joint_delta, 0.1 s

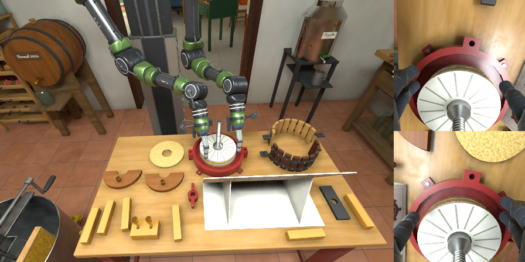R joints -54 24 65 -29 -61 -134, 459 225 107, 0 -3 -100, -96 -27 1, 111, tips 0 -65 146, 12 63 147, -12 64 147. L joints 27 -10 108 15 -61 154, 433 376 107, -1 2 -100, 100 8 -1, 112, tips 0 65 145, 12 -64 147, -12 -63 147. Torso joints 716. Base. Camera 1039 206 730, -73 0 -68, 4 100 -3

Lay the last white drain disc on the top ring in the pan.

R499509437481549534501t500500500i500500500m500500500 L500498453508553483499t500500501i500500500m500500500
